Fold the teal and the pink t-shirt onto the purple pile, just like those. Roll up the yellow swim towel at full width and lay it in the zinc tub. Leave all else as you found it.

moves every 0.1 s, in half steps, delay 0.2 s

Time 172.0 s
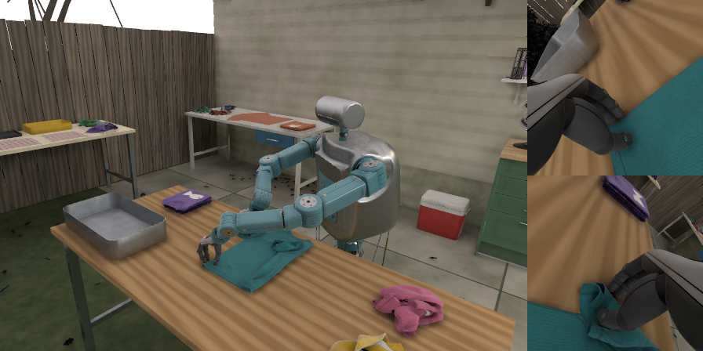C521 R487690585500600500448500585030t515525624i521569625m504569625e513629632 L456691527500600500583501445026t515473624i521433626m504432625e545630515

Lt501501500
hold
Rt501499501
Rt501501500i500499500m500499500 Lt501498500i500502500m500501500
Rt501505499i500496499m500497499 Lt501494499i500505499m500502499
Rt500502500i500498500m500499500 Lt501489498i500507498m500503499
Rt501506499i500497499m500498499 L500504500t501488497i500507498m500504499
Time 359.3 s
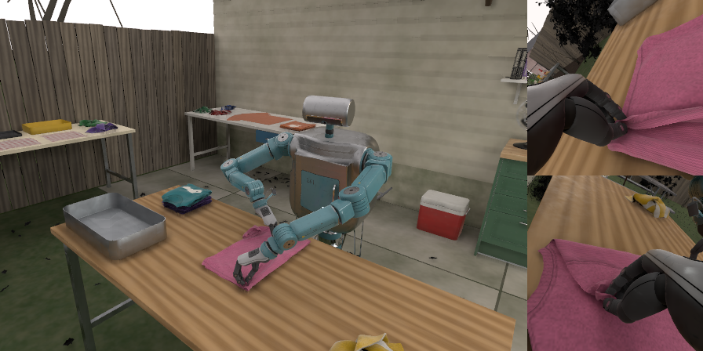C521 R517687572525597508530500405000t516542622i521557625m504557624e465642656 L490689497486599499599514508000t515458623i522445625m504446624e584623521

L494500500t500502500i499500500m500497501
Rt500503499i500496499m500499500 L494500498t500507501i499496500m500495501
R498500499t500495501i500501500m500503501 L494500498t500507501
Rt499489502i500505500m500506501 L494500500t500510501i500492500m500493500
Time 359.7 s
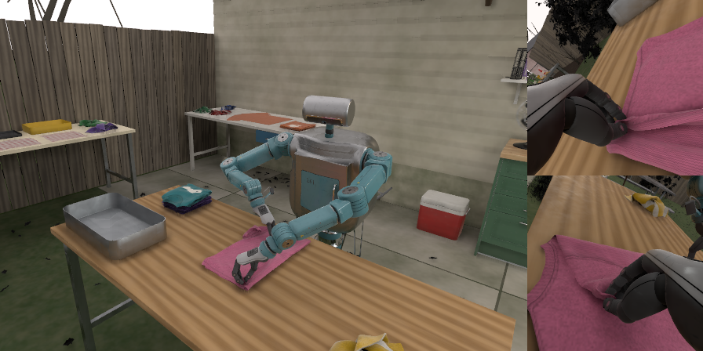C521 R516687574525597508530500405000t516542622i521557625m504557624e465642658 L489689497486599499599514507000t515459623i521444625m504445625e583623522

Ri500504501m500505501 L494500500t500505500i500497500m500497500
R500498500t500490502i500507501m500506501 L494500500t500506500i500495500m500494500
R498494501t500496501i500503501m500503501 L492500506t500503500m500497500
R493480502499500504500t500495500i500505500m500505500 L486500519500506500500t500504500i500496500m500496500
